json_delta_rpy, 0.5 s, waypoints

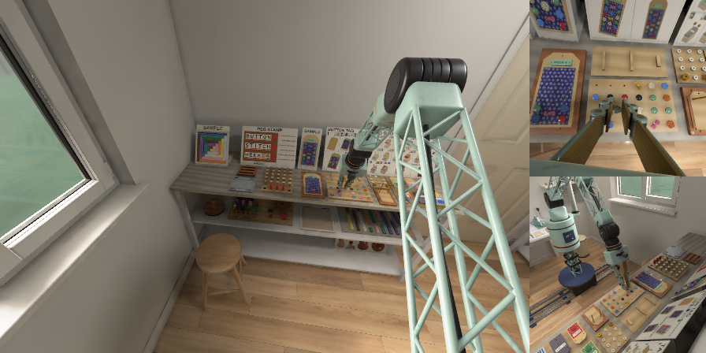R 1065 -112 67, 38 -5 -92, -13 -99 0, 20. Base. Camera 66 222 821, 80 11 -59, 14 -99 0

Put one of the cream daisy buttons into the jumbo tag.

{"arm": {"position": {"x": 11.0, "y": 115.1, "z": 1.6}, "rotation": {"roll": 0.1, "pitch": 0.0, "yaw": 4.5}, "grip": 0.10}, "base": {"forward": 0.0, "left": -0.1, "turn_left": 0.0}}
